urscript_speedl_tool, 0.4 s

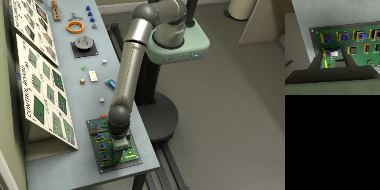R 17 1049 609, 0 100 0, -31 0 95, 60. Base. Camera 1087, 9 76 65, 99 -11 0

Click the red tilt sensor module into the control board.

speedl(in_tool([0.020, 0.170, -0.055, 0.00, 0.01, 0.52]), a=5)
rq_move(116)
set_base([0.000, 0.000, 0.000])
